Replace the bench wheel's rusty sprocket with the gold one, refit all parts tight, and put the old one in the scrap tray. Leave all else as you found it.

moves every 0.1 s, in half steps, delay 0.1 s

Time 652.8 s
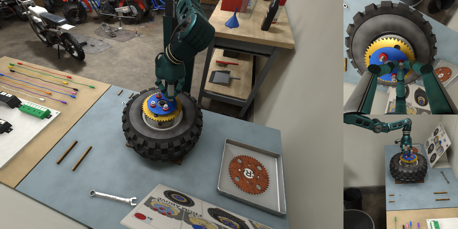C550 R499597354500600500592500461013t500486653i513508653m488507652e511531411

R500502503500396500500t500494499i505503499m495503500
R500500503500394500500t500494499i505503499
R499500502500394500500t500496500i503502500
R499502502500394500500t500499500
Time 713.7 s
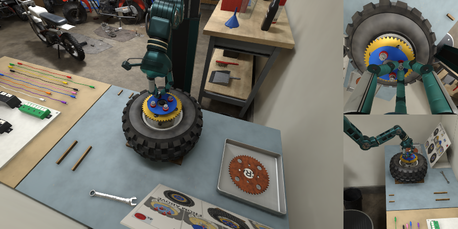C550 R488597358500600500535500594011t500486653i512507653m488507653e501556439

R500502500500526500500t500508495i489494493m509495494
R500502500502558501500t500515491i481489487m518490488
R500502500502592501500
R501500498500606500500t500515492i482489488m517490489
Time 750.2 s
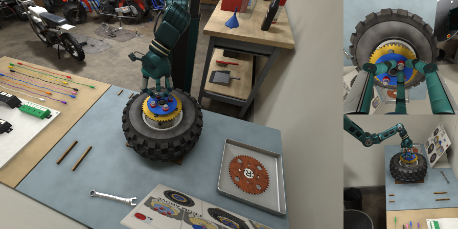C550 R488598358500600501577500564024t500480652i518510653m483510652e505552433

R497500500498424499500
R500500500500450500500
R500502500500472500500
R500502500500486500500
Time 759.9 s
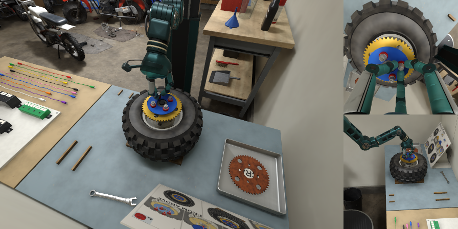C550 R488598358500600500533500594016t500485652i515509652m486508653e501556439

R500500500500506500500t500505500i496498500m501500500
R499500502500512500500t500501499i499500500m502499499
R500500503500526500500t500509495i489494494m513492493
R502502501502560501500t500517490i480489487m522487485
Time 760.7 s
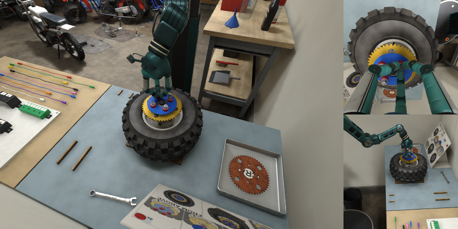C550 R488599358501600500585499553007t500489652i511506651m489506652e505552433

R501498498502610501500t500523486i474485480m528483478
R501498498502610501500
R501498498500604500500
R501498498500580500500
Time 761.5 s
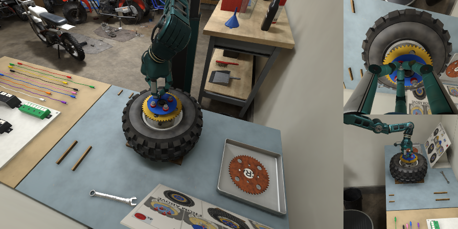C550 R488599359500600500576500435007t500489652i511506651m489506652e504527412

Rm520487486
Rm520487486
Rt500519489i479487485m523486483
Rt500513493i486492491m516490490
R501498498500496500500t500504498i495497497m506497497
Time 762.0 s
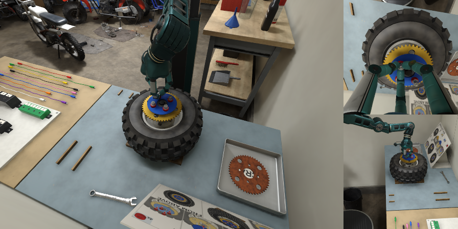C550 R488599359500600500574500433007t500489652i511506651m489506652e504526411

R501498498500490500500t500499500i501500500m499500500
R501498498500480500500t500499500m499501500
R500500500500464500500t500499500i501501500m498501500
R500502500500434500500t500499500i501501500m498501500
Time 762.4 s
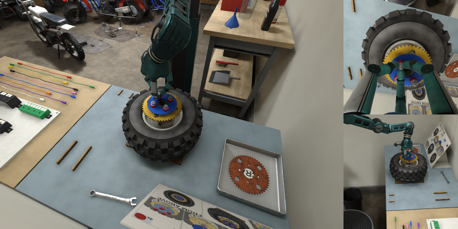C550 R488598358500600500579500439011t500486653i512507652m488507652e504528412

R500502500500408500500t500495499i504503500m495503500
R500500503500396500500t500494499i505503500
R500500503500394500500
R500500503498394499500i501501500
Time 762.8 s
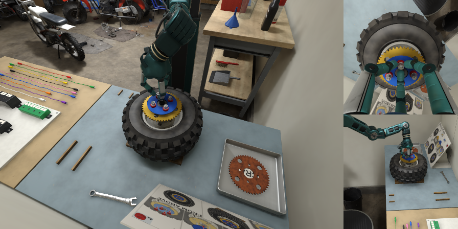C550 R488598358501600501600499498020t500482652i516509652m484509652e506544424

R499500502498392499500
R499502502499392502500
R499502502499398502500
R497500500498424499500
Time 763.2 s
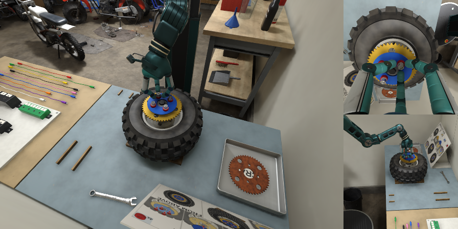C550 R488598358500600501570499572024t500479652i517510652m483510652e504554435

R498500499498450499500
R500500500500472500500
R500500500500486500500
R500500500
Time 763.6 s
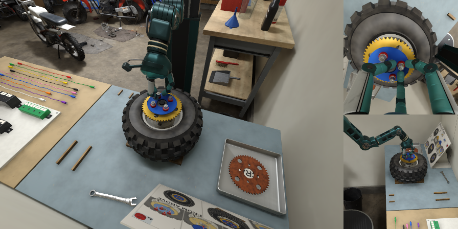C550 R488598358500600500534500594024t500479652i517510652m483510652e501556439

hold
hold
R499500502500502500500t500501500i499499500m502499500
R500500500500504500500t500504500i497498500m504498500
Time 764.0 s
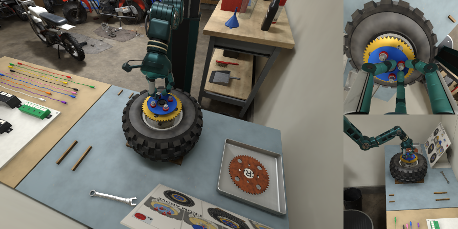C550 R488598358500600500531500595024t500479652i517510652m483510652e501557439

R500500500500504500500
R500500500500504500500t500504501i497498501m504498500
R500500500500506500500t500504501i497498501m504498500
R500500500501506498500t500504500i496498500m504497500
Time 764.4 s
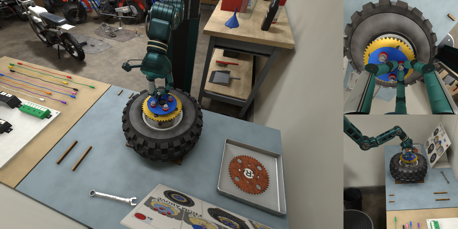C550 R488598358500600500534500594015t500484652i514508653m487508653e501557439

R500500500500512500500t500505500i495497500m500500499
R500500500500526500500t500502499i498499499m502499499
R500500500500558500500t500510495i487493492m514492492
R502502501502592501500t500517490i479488485m523487485
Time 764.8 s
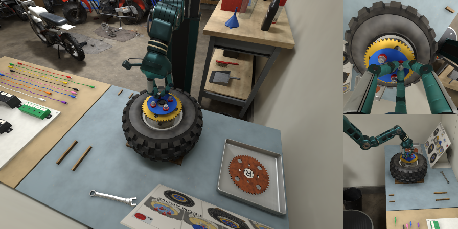C550 R488598358501600500550500587012t500486653i512507653m487507653e502556438

R500500500502606501500t500518489i478487484m524486483
R500498500500608500500t500520488i476487483m525485481
R500498500500610500500t500521487i474485480m528484479
R501498498502610501500t500522486i473484478m529483477
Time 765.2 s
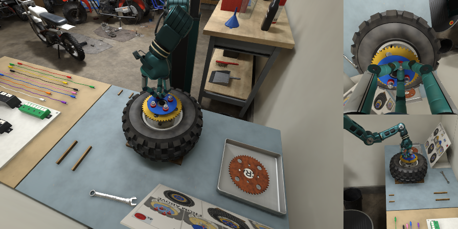C550 R488599359501600500597499525007t500488652i510506652m490506652e505550430

R501498498502608501500i473485479
R501498498500604500500t500517490i478488485m523487484
R500498500500580500500t500516491i479488486m522487485
R500498500502552501500t500519489i476487483m525486482
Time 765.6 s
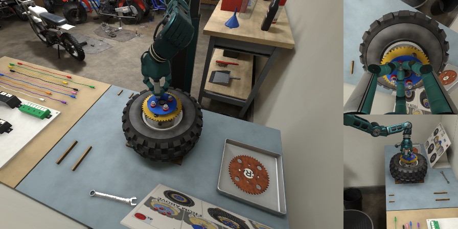C550 R488599358500600500586499449008t500488652i511506652m490506652e505535416

R500496500500528500500t500521487i474485480m527484479
R500498500500514500500t500522486i472485478m529483477
Ri472485479
hold
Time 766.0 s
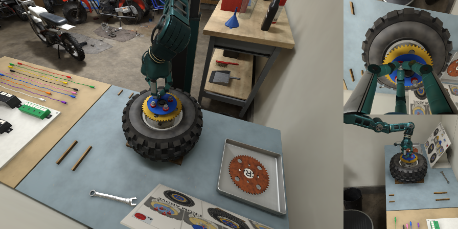C550 R488599358500600500575500433008t500488652i511506652m490506652e504526411

hold
R500498500500498500500t500512494i485492491m516491490
R500498500500492500500t500500501i499500500m501500500
R500498500500480500500t500499500i501500500m499500500
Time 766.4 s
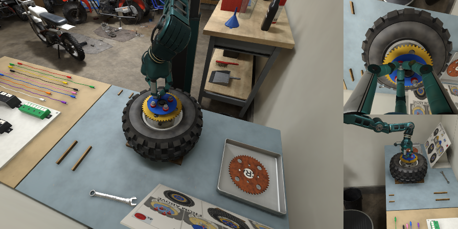C550 R488599358500600500576500435008t500488652i511506652m489506652e504526411

R500498500500464500500t500499500i501501500m499501500
R500500500500436500500t500498499i501501499m498501499
R500502500500408500500t500498499i502501499
R502502501500396500500t500495499i504502499m495503500
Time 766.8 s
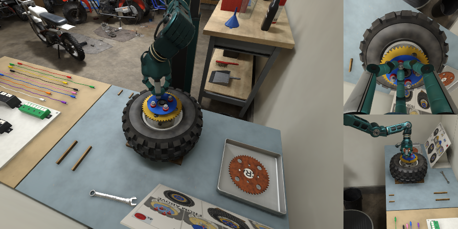C550 R488598358500600500595500468013t500485652i513508652m488507652e505536417

R500500503500394500500t500495500i504502500
R500500503500394500500t500497501
R499500502500394500500
R497500500498394499500
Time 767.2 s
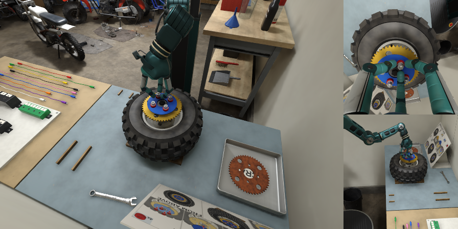C550 R488598358500600501588499547023t500480652i517510652m483510652e506550430

R499502502498398499500i500500501
R499500502499422502500
R499500502499450502500
R500500500498472499500
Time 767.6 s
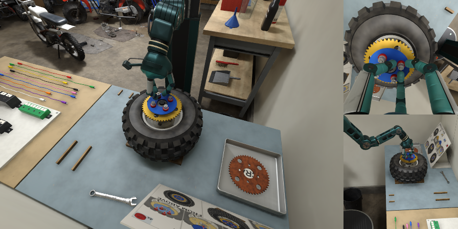C550 R488598358499600500541500591023t500480653i517510653m483510652e502556438

R500502500500486497500
R500500500501494498500
hold
R500500500
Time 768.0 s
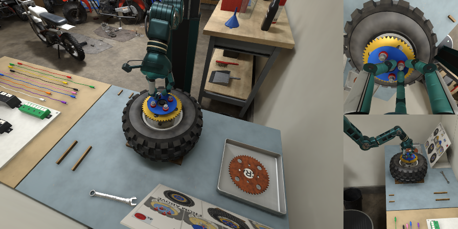C550 R488598358500600500531500595023t500480653i517510653m483510652e501557439

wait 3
R500500500500502500500t500505500i495497500m504498501
R500500500500504500500
R500500500500504500500t500505500i495497500m504498500
R500498500499504502500t500505500i495497500m506497500
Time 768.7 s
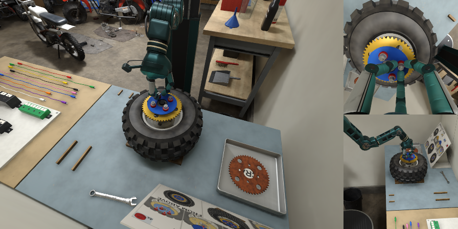C550 R488599358501600500532500595016t500484653i514508653m485509653e501556439

R500498500500506500500t500505500i499499500
R500500500500506500500t500504498i494497497m505497497
R500502500500512500500t500511493i484491489m514492490
R499500502500526500500t500517489i476486483m522487484
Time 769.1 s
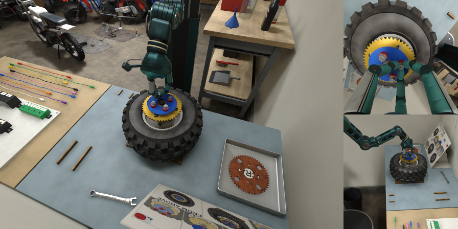C550 R488598358500600500536500593012t500487653i513507654m488507654e501556439

R500500500500560500500
R500498500502592501500i478487486
R502498501500606500500t500516491i477487484m523487484
R503498500500608500500t500518490i475486482m525485481
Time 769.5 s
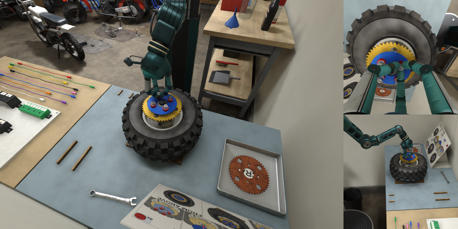C550 R488599359501600500572499569008t500489651i510506652m489507652e504554435

R501498498502610501500t500520488i473485479m528484478
R501498498502610501500t500522487i472484478m528484478
R501498498502610501500
R500498497500606500500
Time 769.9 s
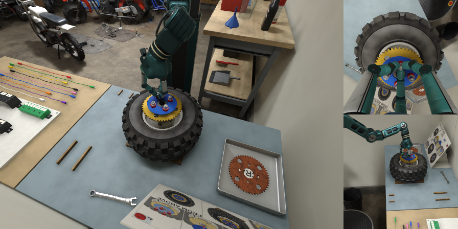C550 R488599359501600500600499494008t500488651i510506652m489506652e506544424

R500498500500582500500
R500498500503552500500
R502498501503530500500i470483476m525486480
R502498501500514500500
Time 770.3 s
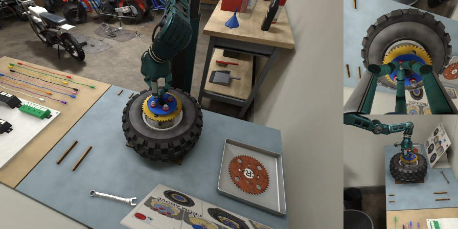C550 R488599358500600500579500438007t500488652i511506652m491505651e504528412

R502498501498506499500
hold
hold
R500498500500496500500t500515491i479488486m518490488
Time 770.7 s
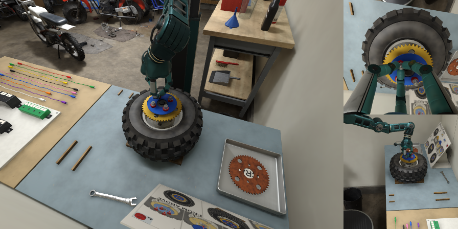C550 R488599358500600500574500433007t500488652i511506652m491505651e504526411

R500498500500490500500t500505497i493496496m506496496
R500500500500478500500t500499500i501500500m499500500
R500500500500464500500t500499500
R500500500500434500500t500499500i501501500m499501500
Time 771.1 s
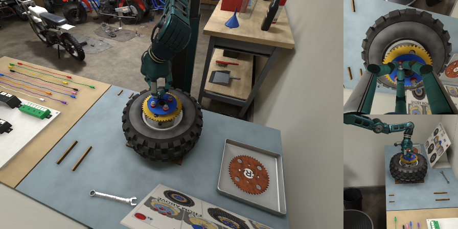C550 R488598358500600500579500439010t500487652i512507653m489506651e504529413

R502500501500408500500t500499499i501501499m499501499
R502500501500396500500t500496500i504502499m496502500
R500500503500392500500t500495500i504502499m495503500
R499500502499392502500i503502500m495503501
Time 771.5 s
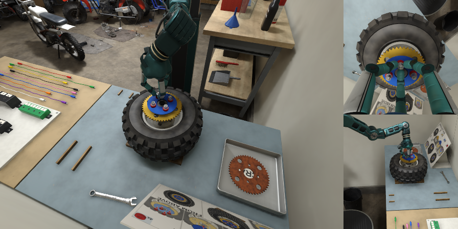C550 R488598358501600500600499498015t500484652i514508652m487507651e506544424

R499502502497394500500
R499502502498394499500
R499500502500398500500
R497500500499424502500
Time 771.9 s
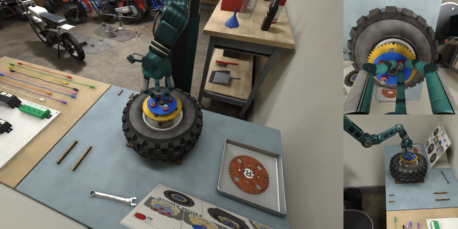C550 R488598358501600500570499572023t500480652i517510652m483510652e504554435

R498500499498450499500
R500500500498472499500
R499500502500486500500
hold
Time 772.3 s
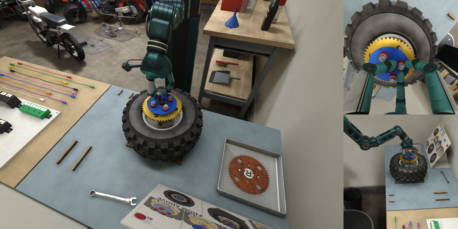C550 R488598358500600500534500594024t500480652i517510652m483510652e501557439

R500500500
hold
hold
R500484500t500496500i503502500m497502500
R500466500t500491500i508505500m492505500
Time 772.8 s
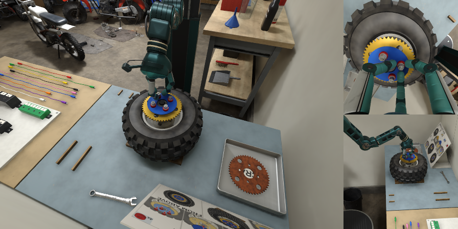C550 R488598359500600500531500595024t500480652i517510652m482510652e501557439

R502456507t500486500i513507500m488507500
R504452517500502500500t500484500i515509500m485509500
R509460536500512500500t500483500i516509500m484509500
R513470559501524498500
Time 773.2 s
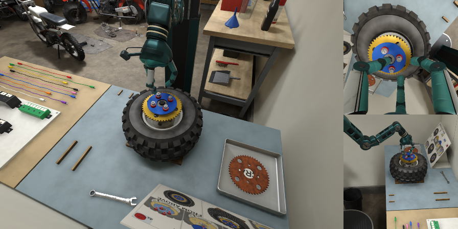C550 R489588361500600499533501594057t500463652i531518652m469518652e501556438

R516474580501532498500
R520472591503536500500
R520472591503534500500
R519476579503530500500
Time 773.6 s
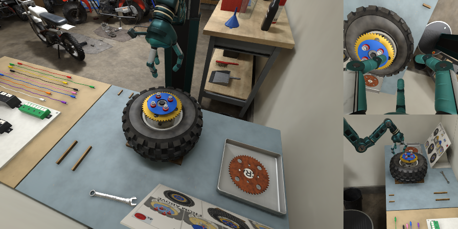C550 R492582379500600499555501584075t500454652i540523652m460523652e504561447

R513484556503522500500
R507492532503514500500
R503496515
R502498507502502501500
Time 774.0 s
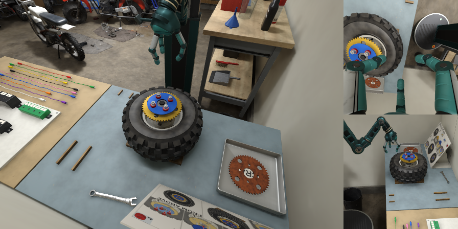C550 R495579390501600499566500575075t500454652i540523652m460523652e506564453

hold
R500500503
hold
R500500500
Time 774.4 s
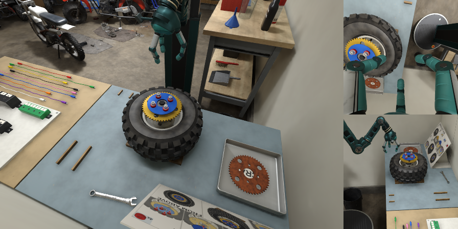C550 R495579390500600500567500575075t500454652i540523652m460523652e507564453

hold
hold
hold
hold
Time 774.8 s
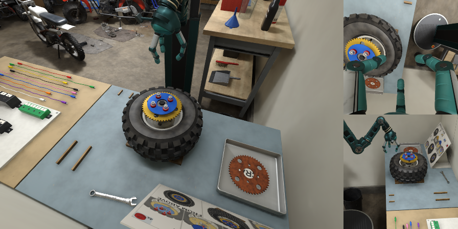C550 R495579390500600500567500575075t500454652i540523652m460523652e507564453

hold
hold
hold
hold
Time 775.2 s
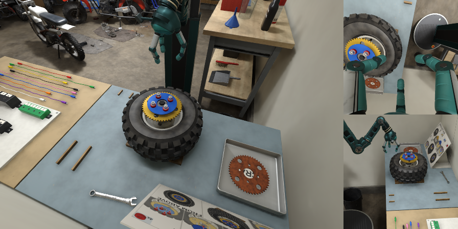C550 R495579390500600500567500575075t500454652i540523652m460523652e507564453

done
